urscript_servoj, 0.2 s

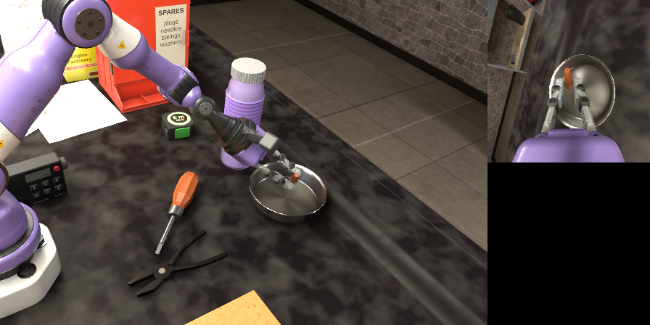R joints 38 38 102 35 -3 -103, 269 -393 79, 10 -79 -60, -77 32 -55, 14. Camera -322 -360 575, 77 7 -63, 18 -98 11
servoj([0.6554, 0.6696, 1.7807, 0.6041, -0.0536, -1.8058])
rq_move(210)

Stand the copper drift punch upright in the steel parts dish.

servoj([0.6560, 0.6618, 1.8192, 0.5933, -0.1231, -2.0422])
rq_move(255)
